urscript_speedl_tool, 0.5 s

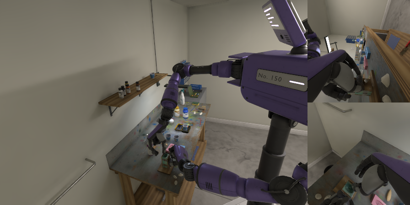R -30 882 1004, 21 91 -36, -92 31 23, 40, tips 26 49 218, 42 115 219, 11 115 220, -17 70 116, -37 69 104. L 58 945 985, -60 61 52, -42 32 -85, 0, tips 29 -66 194, 32 -96 197, 11 -77 111, -18 -73 99, -38 -72 90. Camera 1015, -4 40 92, 100 9 0

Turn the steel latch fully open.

speedl(in_tool([0.000, 0.000, 0.000, 0.00, 0.00, 0.00]), a=5) # right
rq_move(218) # right
set_thumb([0.000, 0.000, 0.000]) # right
set_index([0.000, 0.000, 0.000]) # right
set_middle([0.000, 0.000, 0.000]) # right
set_ring([0.000, 0.000, 0.000]) # right
set_little([0.000, 0.000, 0.000]) # right
speedl(in_tool([0.002, -0.001, 0.001, -0.33, 0.01, 0.41]), a=5) # left
rq_move(255) # left
set_thumb([0.001, -0.003, 0.000]) # left
set_index([0.000, 0.003, 0.000]) # left
set_middle([0.000, -0.003, -0.003]) # left
set_ring([0.000, -0.003, -0.003]) # left
set_little([0.000, 0.000, 0.000]) # left
